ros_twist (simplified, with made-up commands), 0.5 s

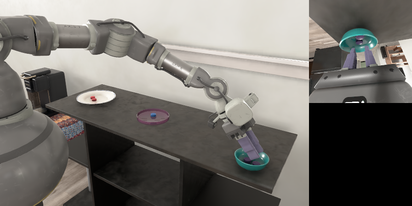R 305 -634 690, -21 -60 -77, 94 -34 0, 27. Camera -436 -524 1137, 89 24 -38, 26 -97 -1

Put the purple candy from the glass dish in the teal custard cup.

twist: {linear: {x: 0.003, y: 0.008, z: 0.024}, angular: {x: 0.00, y: 0.00, z: 0.00}}
gripper: {position: 0.027}
